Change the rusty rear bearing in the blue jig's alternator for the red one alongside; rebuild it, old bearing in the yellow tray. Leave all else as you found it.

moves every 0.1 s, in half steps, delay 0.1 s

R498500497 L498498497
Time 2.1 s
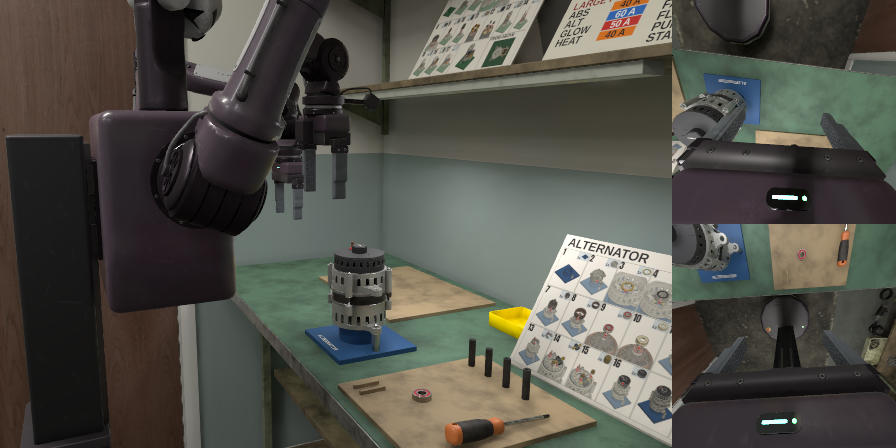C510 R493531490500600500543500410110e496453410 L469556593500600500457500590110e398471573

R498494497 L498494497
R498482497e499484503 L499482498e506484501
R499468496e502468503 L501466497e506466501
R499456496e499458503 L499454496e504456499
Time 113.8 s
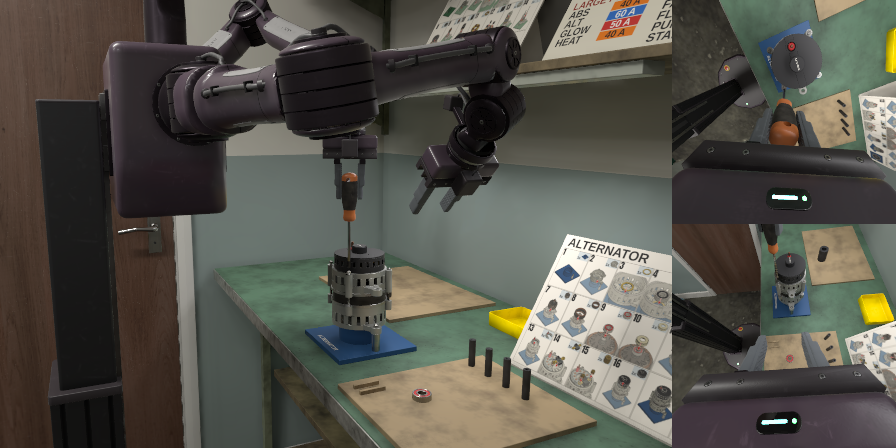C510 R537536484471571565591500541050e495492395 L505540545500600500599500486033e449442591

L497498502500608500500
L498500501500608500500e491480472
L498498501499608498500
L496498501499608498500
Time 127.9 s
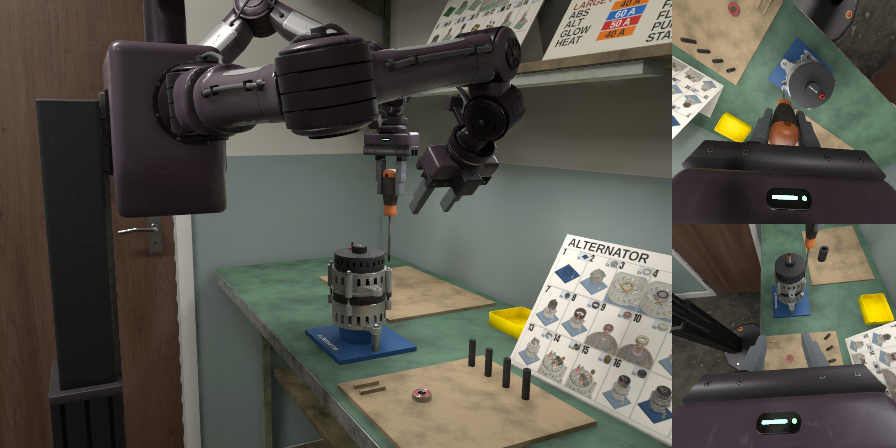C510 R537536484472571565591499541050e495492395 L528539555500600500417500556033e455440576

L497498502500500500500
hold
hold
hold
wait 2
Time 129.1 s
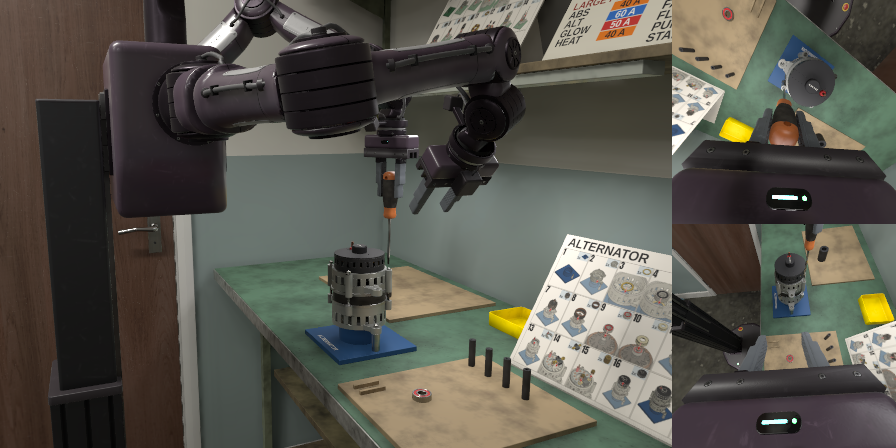C510 R537536484472571565591500541050e495492395 L528540555500600500422500563033e455440575

L496510501500520500500
L496510501500500500500
L496508501500454500500
L496506501500410500500
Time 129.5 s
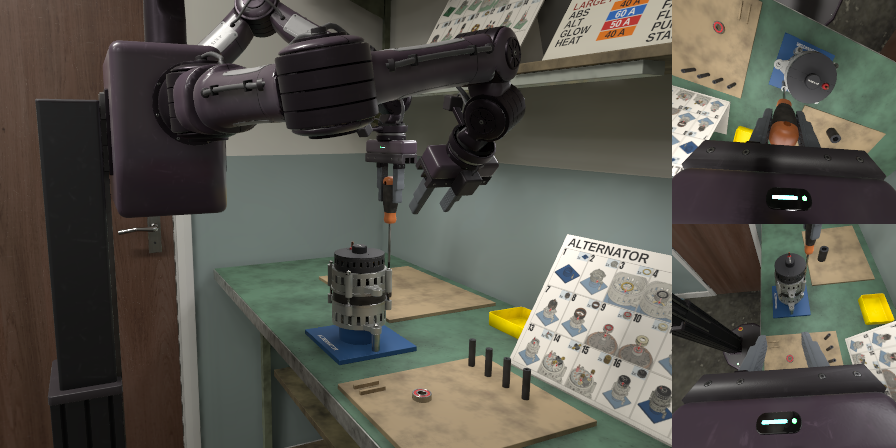C510 R537536484472571565591500541050e495492395 L528543555500600500435500576033e455440574

L497506502497390499500e521538541
L497506502497386499500
L495506503497386499500
L495506503497386499500
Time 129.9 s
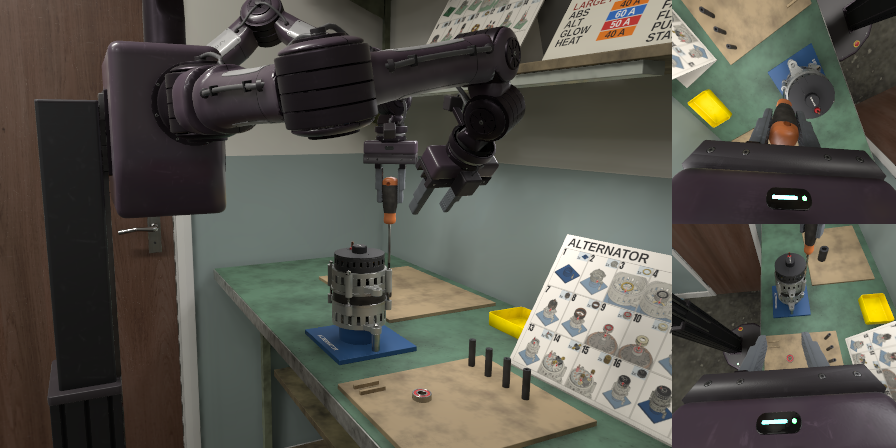C510 R537536484472571565591500541050e495492395 L528543555500600501401500511033e458445580

L496506501497386499500
L496506501497392499500
L496506501498432501500
L496506501498476501500
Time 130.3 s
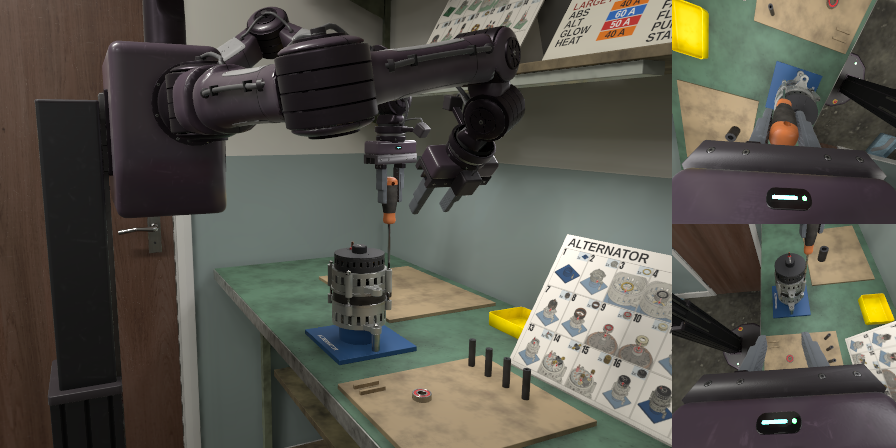C510 R537536484472571565591499541050e495492395 L528543555500600501425501434033e460451586

hold
hold
L496506501499450498500
L496506501497400499500
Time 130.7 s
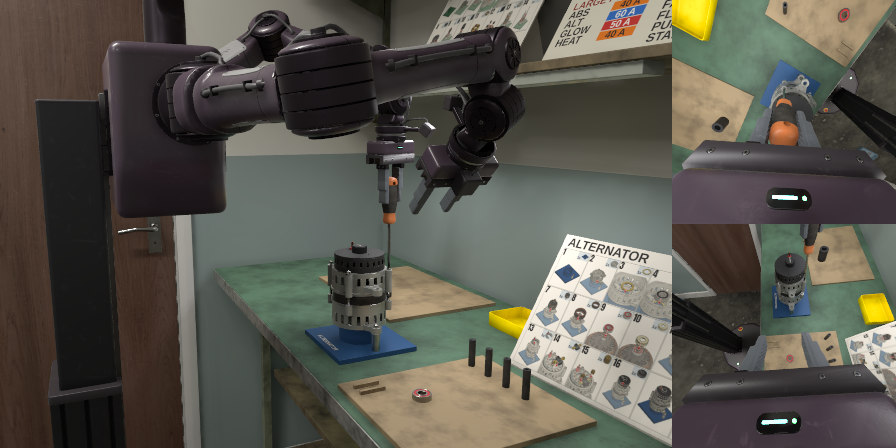C510 R537536484472571565591499541050e495492395 L528543555500600501432501427033e461452587

L497506502497384499500
L497506502497384499500e509518506
L496506501497382499500e504506499
L494506499500382500500e506508498
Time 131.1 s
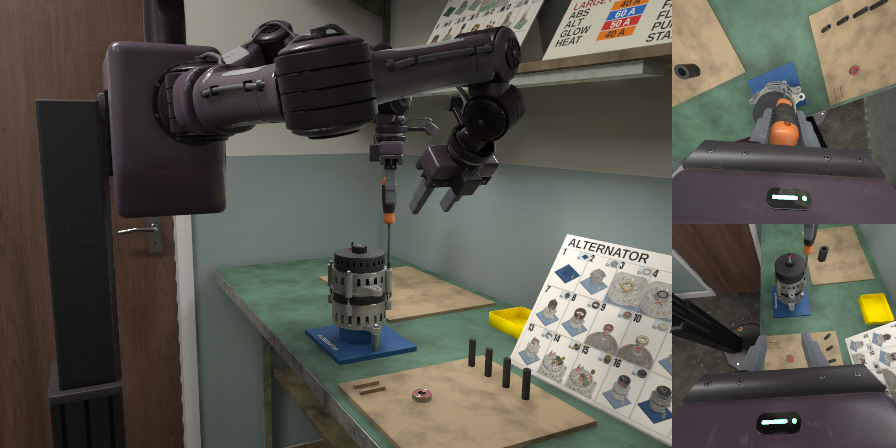C510 R537536484472571565591500541050e495492395 L528543555500600500505500400033e462456590

L494506499500382500500e506506498
L496506501498382501500e505502497
L496506501497382499500e506508498
L496506501499382498500e506508498
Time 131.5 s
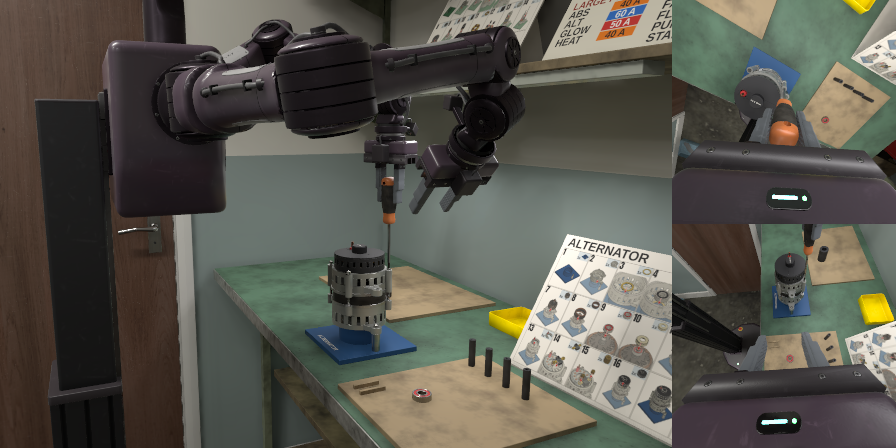C510 R537536484472571565591499541050e495492395 L527543555500600501574500432033e462456590

L496506501500382500500e505506497
L497506499498382501500e505506497
L496506501498382501500e505504497
L496506501499382498500e504506499
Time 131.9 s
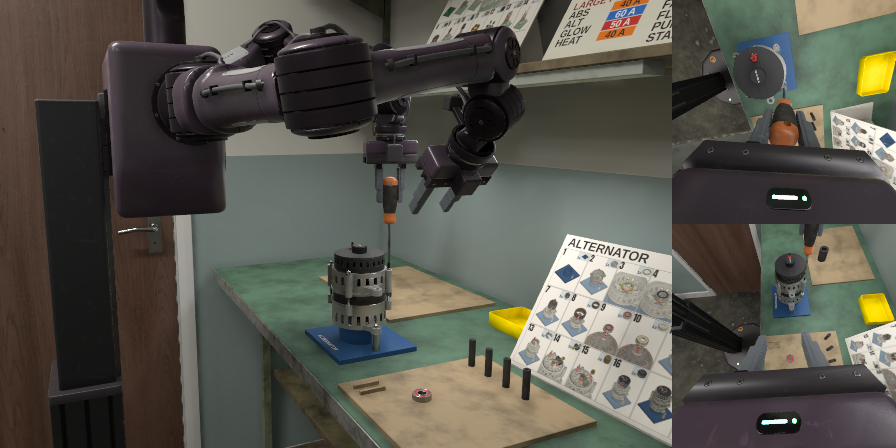C510 R537536484472571565591499541050e495492395 L527543555500600500597500525033e462456590

L496506501499382498500e504508499
L497506502497382499500e505504497
L497506502498382501500e506508498
L496506501498390501500e508508497
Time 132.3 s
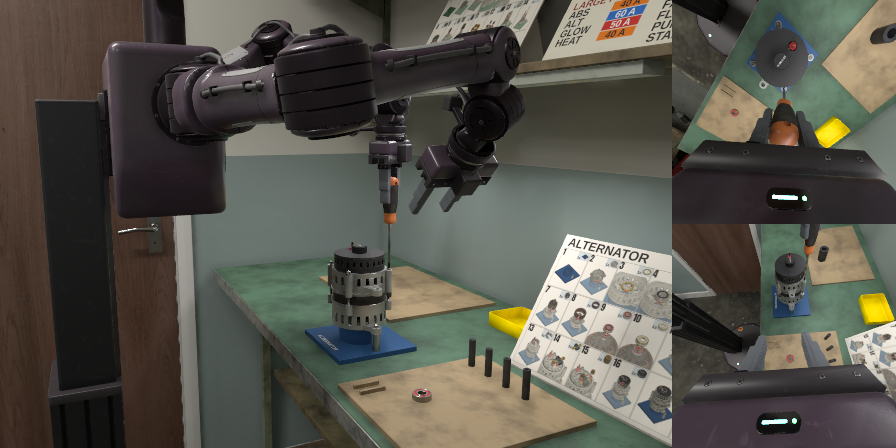C510 R537536484472571565591499541050e495492395 L527543555501600500542499591033e462456590

L496506501498430501500
hold
hold
L496506501500498500500
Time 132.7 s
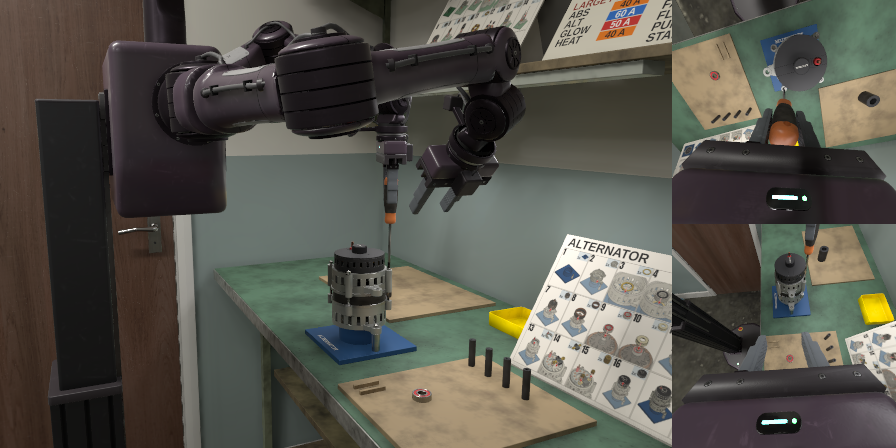C510 R537536484472571565591500541050e495492395 L528543555500600500491500600033e462456590

hold
hold
L494498502498506501500
L495488503498514501500
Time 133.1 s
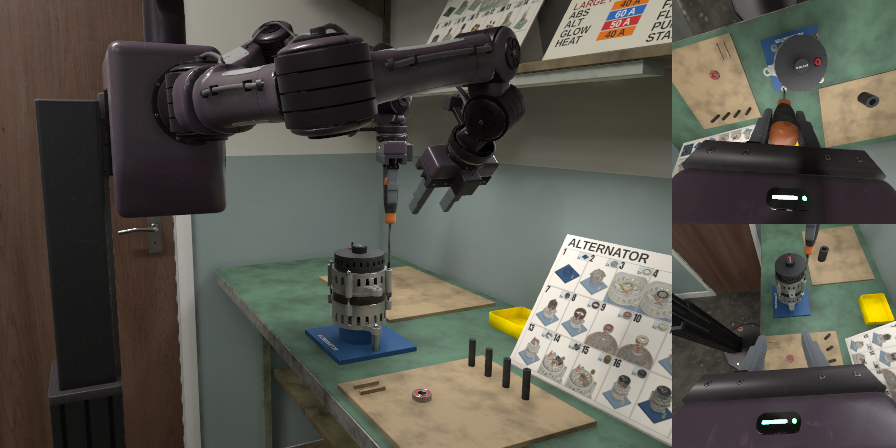C510 R537536484472571565591499541050e495492395 L528543555500600501490500600033e462456590

L494484502500524500500
L494484502500540500500e497482485
L494492499500568500500e496480481
L496496501500594500500e495478479
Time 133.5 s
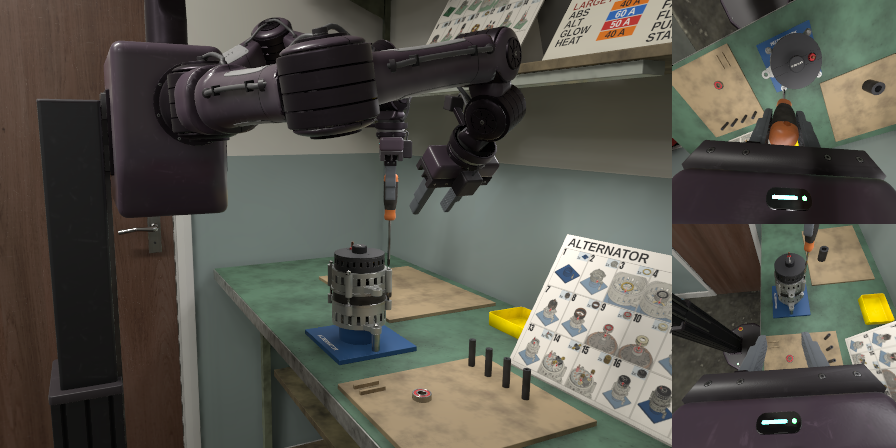C510 R537536484471571565591500541050e495492395 L527541555500600500510500599033e461454589

L497498502500606500500
L498498504500608500500
L497500502500608500500e492478474
L496498501499608498500
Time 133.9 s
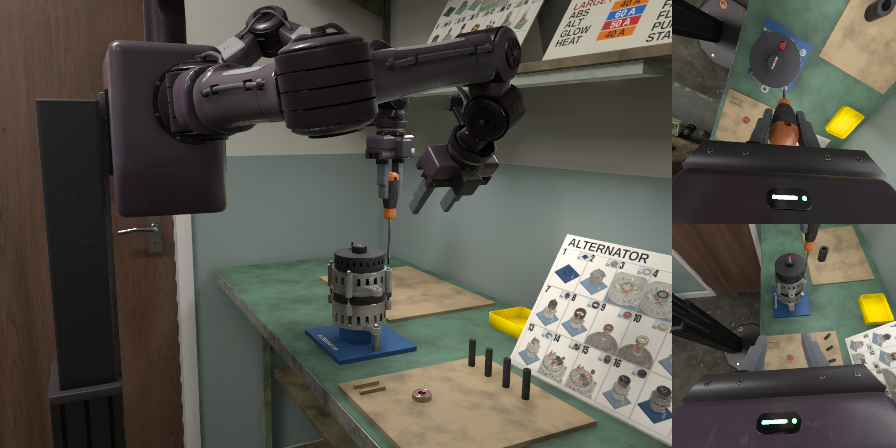C510 R537536484472571565591500541050e495492395 L527540555500600500576500565033e459449586

L496496501499608498500
L496498501502608499500e500492483
L497498502502608499500e504500492
L497500502500608500500e505504497
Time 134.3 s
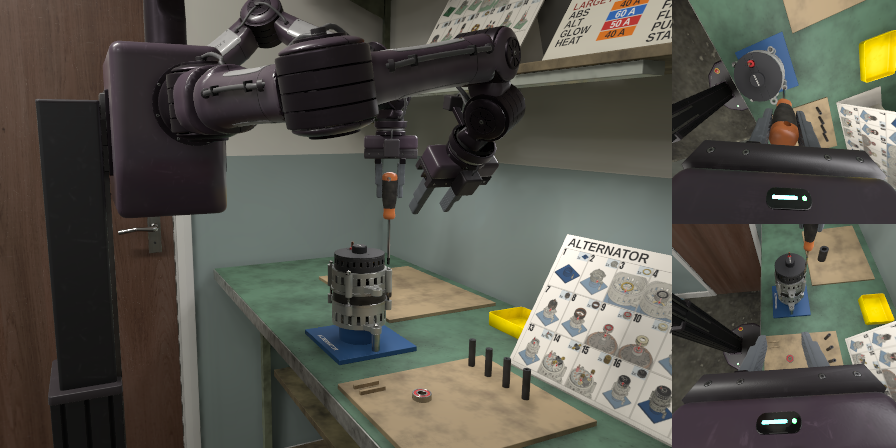C510 R537536484472571565591500541050e495492395 L527540555500600500599500488033e457444581

L497500502500608500500e505504497
L497498502500608500500e504502495
L497496502500610500500e504500495
L496498501500610500500e505502494
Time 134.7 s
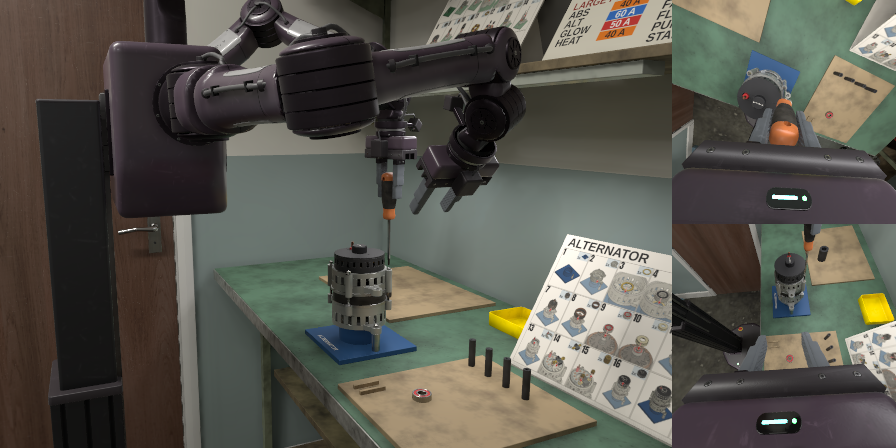C510 R537536484471571565591500541050e495492395 L528540555500600500558500419033e457444581

L496500501500610500500e507504495
L496500501500608500500e506506498
L497498502500608500500e505504497
L497498502500608500500e504502495
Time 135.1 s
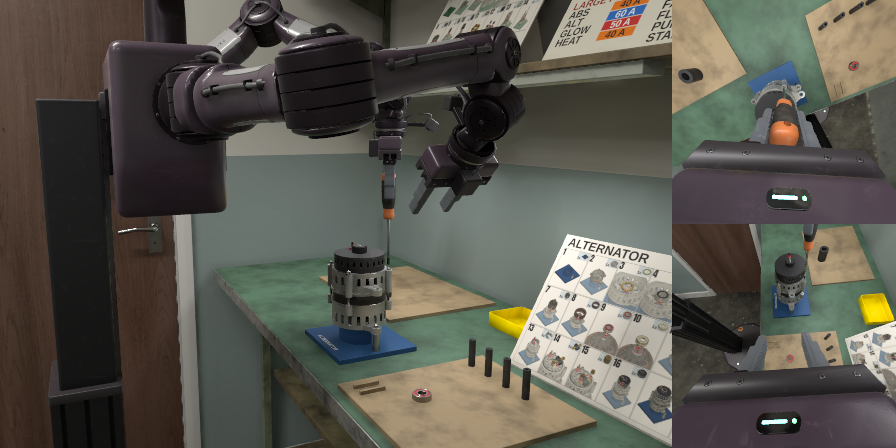C510 R537536484472571565591499541050e495492395 L527540555500600500479500402033e457444581

L496498501500610500500e505504494
L496498501500610500500e507504495
L496498501500608500500e505502494
L497498502498600501500e505502494
